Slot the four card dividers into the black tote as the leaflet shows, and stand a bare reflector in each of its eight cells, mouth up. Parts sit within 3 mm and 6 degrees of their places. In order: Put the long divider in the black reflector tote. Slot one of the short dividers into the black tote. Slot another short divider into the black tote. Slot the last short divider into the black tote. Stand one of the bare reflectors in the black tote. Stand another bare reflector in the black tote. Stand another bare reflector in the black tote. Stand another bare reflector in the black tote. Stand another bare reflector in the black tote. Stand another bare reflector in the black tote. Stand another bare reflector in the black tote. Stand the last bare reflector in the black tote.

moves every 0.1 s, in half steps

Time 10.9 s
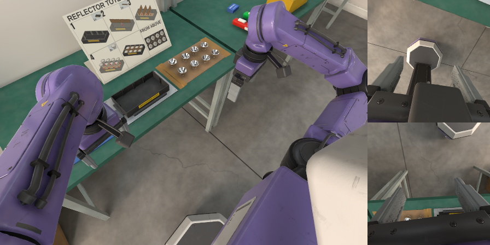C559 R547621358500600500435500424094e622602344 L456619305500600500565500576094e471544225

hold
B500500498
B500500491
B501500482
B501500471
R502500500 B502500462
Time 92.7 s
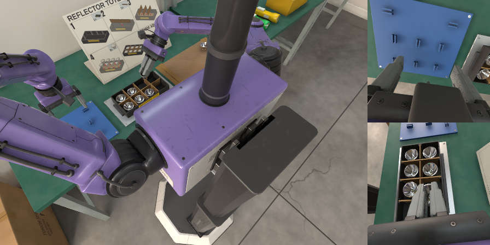C559 R458661409454571447425500566012e569625439 L402654354500600500573500569093e426549290

R465556464e466526495
R483566482e485528493
R495562495e498528491
R500550500
R502532500
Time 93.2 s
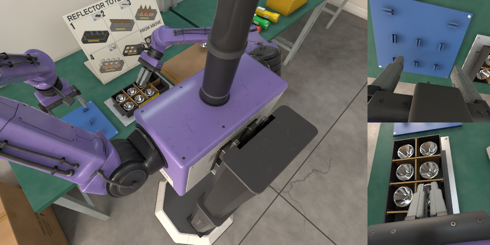C559 R455671405453571447425500566012e564631438 L403654354500600500573500569093e426549290

hold
R500506500
hold
hold
R500502502500500500495
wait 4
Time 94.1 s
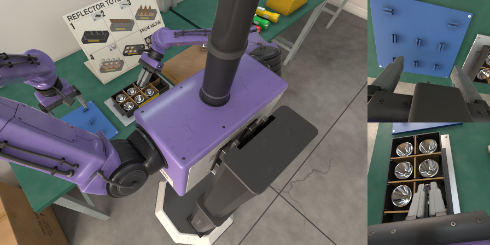C559 R455673406453571447425500566003e564631438 L403654353500600500573500569093e426549290

R500502500
hold
hold
R500490500
R500474500
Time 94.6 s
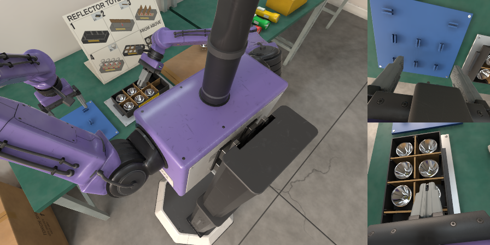C559 R455673405453571447425500566004e564631438 L403654354500600500573500569093e426549290

R512458509
R534448523
R562454544e563472503
R589472562e583478495
R605488573e601480486
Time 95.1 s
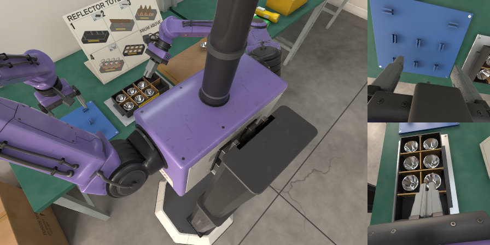C559 R465665413453571448426500567004e573626438 L402654353500600500573500569093e426549290

R614498579e602476480
R616502581e599472476
R616502581e592470472
R616502579e582472470
R618502580
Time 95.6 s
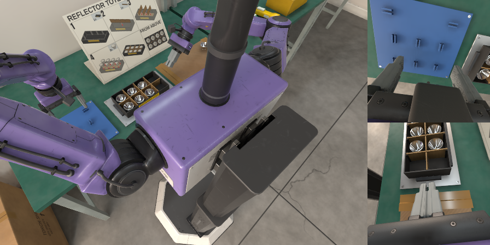C559 R488665429453571448426500567004e592621434 L403654354500600500573500569093e426549290

R618504582
R618502582
R618502582
R618502582
R618504582
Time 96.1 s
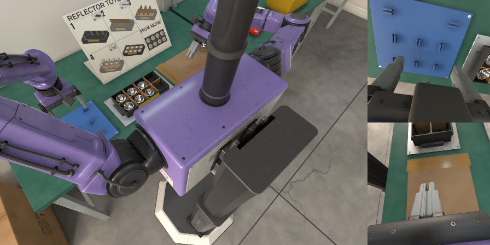C559 R512665446453571448426500567004e605614428 L403654354500600500573500569093e426549290

R616502581
R616502581
R618502582
R616504579
R614504579
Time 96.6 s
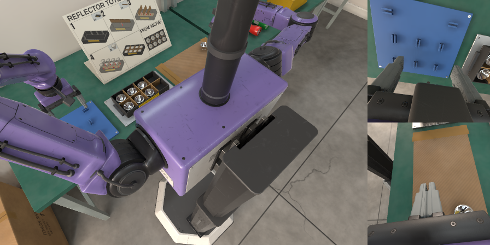C559 R533665461453571447425500567004e609611424 L403654354500600500573500569093e426549290

R594510567
R568520547
R537526526
hold
R505510503
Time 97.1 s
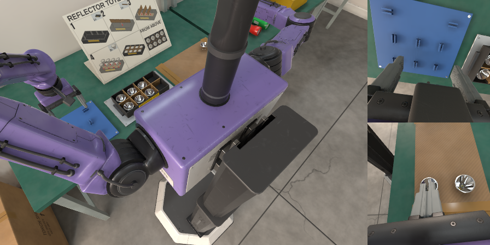C559 R546669471453571447425500567004e608612425 L403654354500600500573500569093e426549290

hold
hold
hold
R495506495
R490514490
R484524480
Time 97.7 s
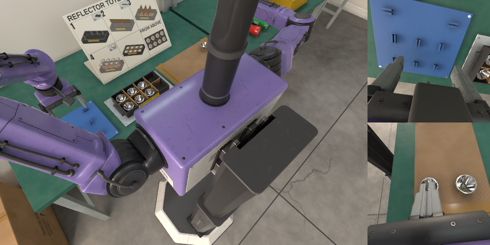C559 R545670470453571447425500566004e608612425 L403654354500600500573500569093e426549290

R482528478
R482528478
R484522480
R490516488
R495508493
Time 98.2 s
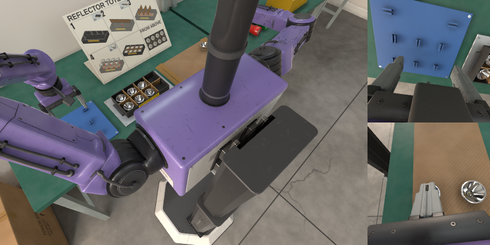C559 R542675466453571447425500566004e608613425 L403654354500600500573500569093e426549290

hold
hold
hold
R500500500500500500510
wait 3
R500490500
